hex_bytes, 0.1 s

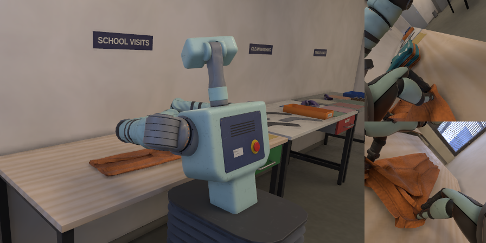R -71 495 1575, 2 100 1, -79 3 -61, 0, tips 14 33 106, 19 44 106, 3 41 106. L 33 494 1461, 1 100 2, -60 2 -80, 0, tips 12 -29 105, 17 -41 105, 4 -42 106. Base. Camera 1336, 1 24 97, 100 -5 0

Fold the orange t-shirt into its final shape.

80182E77081A7FA7FFFFF8008008008008008008008008007F68297738238047FFFFF800800800800800800800800800800800800
